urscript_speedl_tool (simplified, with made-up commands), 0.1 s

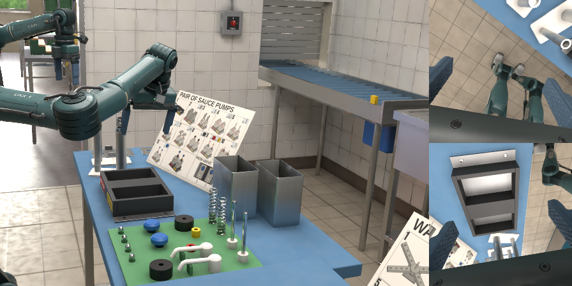R -169 352 1311, -22 94 24, -87 -8 -48, 110. L -502 306 1774, 2 100 0, 68 -1 -73, 110. Base. Camera 623, 1 28 96, 100 -4 0

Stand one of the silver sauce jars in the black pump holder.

right: speedl(in_tool([-0.055, -0.061, -0.042, 0.11, 0.40, 0.48]), a=5)
right: rq_move(0)
left: speedl(in_tool([0.000, 0.000, 0.000, 0.00, 0.00, 0.00]), a=5)
left: rq_move(0)
set_base([0.000, 0.000, 0.00])
